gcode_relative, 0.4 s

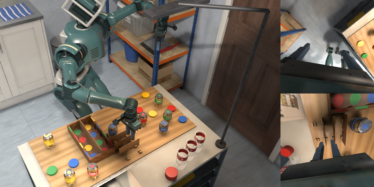R 513 -451 127, 0 0 -100, -87 49 0, 24. L 461 264 252, 0 0 -100, 0 -100 0, 110. Base. Camera 842 -1372 1292, -22 71 -67, 94 33 4

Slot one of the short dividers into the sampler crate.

T1 G91 G1 X12.4 Y2.4 Z-13.7 A0.1 B-0.2 C-4.8 S23.8
